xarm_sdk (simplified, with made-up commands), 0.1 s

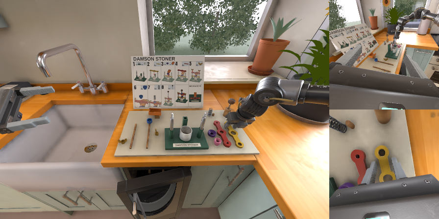R 595 -369 31, 34 -1 -94, -2 -100 1, 39. L 427 342 307, 40 -91 -7, -89 -37 -28, 110. Base. Camera 137 -1 509, 79 -1 -62, -1 -100 0
right.set_servo_cartesian([595.0, -368.7, 30.7, 179.7, -20.0, -1.0])
right.set_gripper_position(304)
left.set_servo_cartesian([426.7, 342.1, 307.1, -103.8, -73.0, -143.2])
left.set_gripper_position(850)
base.move(0.0, 0.0, 0.0)

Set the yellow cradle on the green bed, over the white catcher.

right.set_servo_cartesian([594.3, -369.0, 30.8, 179.7, -20.0, -1.0])
left.set_servo_cartesian([426.2, 342.0, 307.3, -103.8, -73.0, -143.2])
base.move(0.1, 0.0, 0.0)
